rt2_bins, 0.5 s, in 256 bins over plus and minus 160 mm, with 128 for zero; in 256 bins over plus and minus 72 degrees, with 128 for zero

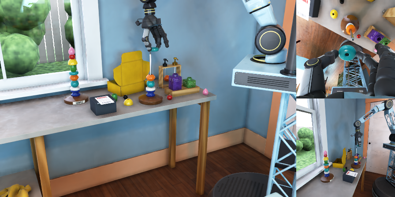R 671 25 343, -13 5 -99, -17 -98 -3, 51, tips 0 -33 176, 30 95 176, 0 42 178, -30 95 176. Camera -100 1554 666, 44 -83 -35, -89 -46 -1

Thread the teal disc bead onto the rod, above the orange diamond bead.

0 152 112 128 128 128 128 193 128 128 128 128 128 128 128 128 128 128 128 128
